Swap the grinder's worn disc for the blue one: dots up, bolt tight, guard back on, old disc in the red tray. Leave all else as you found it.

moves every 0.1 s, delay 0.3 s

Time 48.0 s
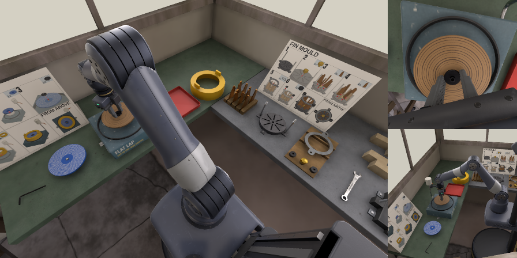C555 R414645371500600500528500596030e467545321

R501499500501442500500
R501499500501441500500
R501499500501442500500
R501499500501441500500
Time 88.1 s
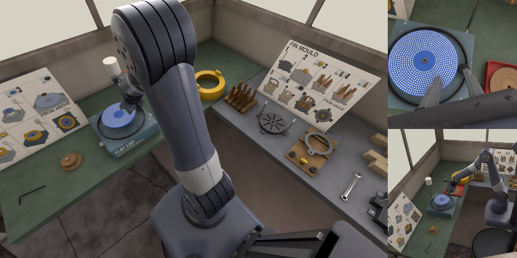C555 R431641378468588535533475591044e486530310

R504502513490459481500
R504510509491470488500
R502517504494483493500
R501516501497492497500
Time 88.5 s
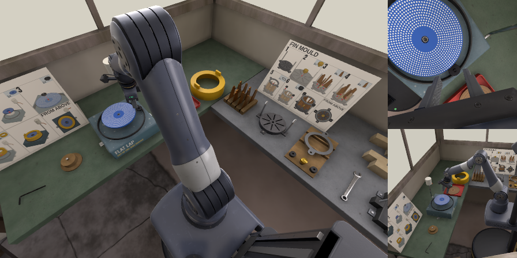C555 R432640385489599512462485591044e480537320

R501512499
R501506499
hold
hold
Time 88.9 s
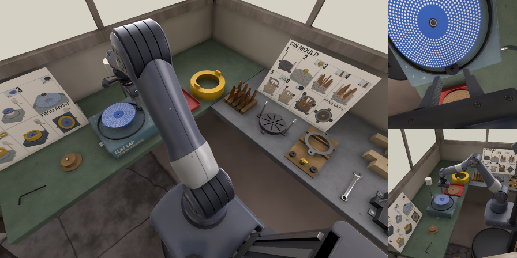C555 R433646387500600500434500575044e475545328

hold
R501504500
R501508500
R500512500
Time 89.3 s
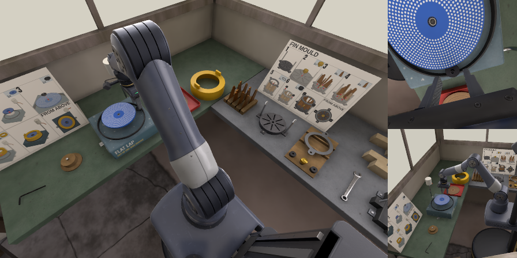C555 R433648387500600500434500575044e474546329

R500515499
R500512499
R501506499
R501503499
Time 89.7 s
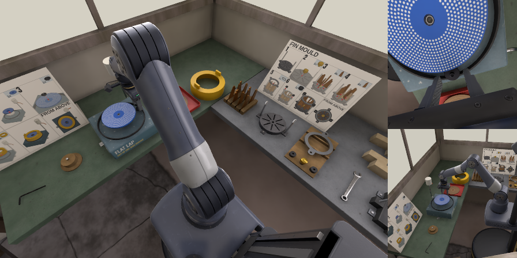C555 R432653387500600500434500575044e473548331

hold
R501499500
R501499500500500500460
R501499500500500500460
